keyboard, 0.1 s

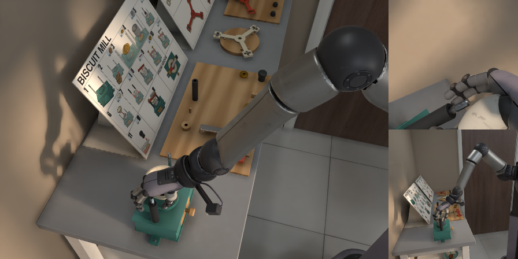R -93 753 379, -23 97 -3, -97 -23 -7, 37, tips 13 15 104, 20 64 105, 5 64 105, -8 34 53. Base. Camera 893, 0 79 61, 100 1 0

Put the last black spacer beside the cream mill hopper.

-
